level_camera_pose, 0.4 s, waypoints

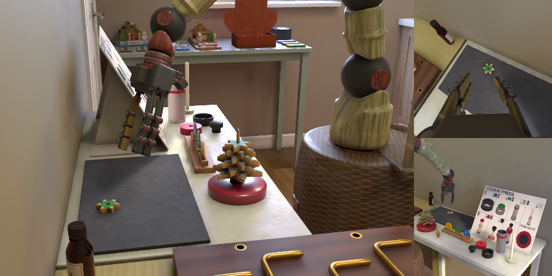R -161 364 978, -27 88 -40, -68 12 72, 58. Camera 512, 0 34 94, 100 0 0
R460591494473588460432512572058

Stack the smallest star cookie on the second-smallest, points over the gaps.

R446607485481587455419512558058
